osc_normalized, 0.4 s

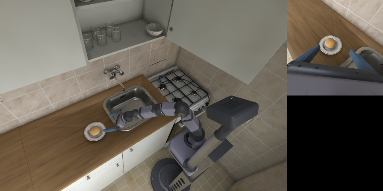R 512 459 1052, 53 53 -66, 71 -70 0, 128. Camera -98 654 2131, 49 -41 -77, -57 -82 7

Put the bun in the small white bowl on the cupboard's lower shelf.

[0.050, 0.247, -0.145, 0.087, -0.101, 0.051, -1.00]
